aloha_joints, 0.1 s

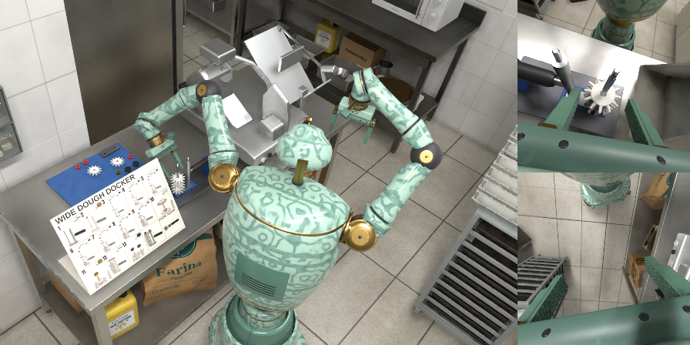R joints 158 23 -92 87 -91 141 -161, 338 -85 459, 0 0 -100, 0 100 0, 110. L joints 142 30 106 105 -118 -101 3, 169 500 127, -16 -65 -74, -97 22 1, 63. Torso joints 268. Base. Camera -979 -215 1498, 67 22 -71, 40 -91 11
[2.473, 0.523, 1.852, 1.837, -2.058, -1.767, 0.046, 0.57, 2.750, 0.393, -1.601, 1.527, -1.586, 2.465, -2.803, 1.00, 0.268, 0.000, 0.000, 0.000]

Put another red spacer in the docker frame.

[2.481, 0.575, 1.841, 1.683, -2.051, -1.878, 0.123, 0.28, 2.750, 0.394, -1.601, 1.527, -1.587, 2.465, -2.804, 1.00, 0.268, 0.000, 0.000, 0.000]
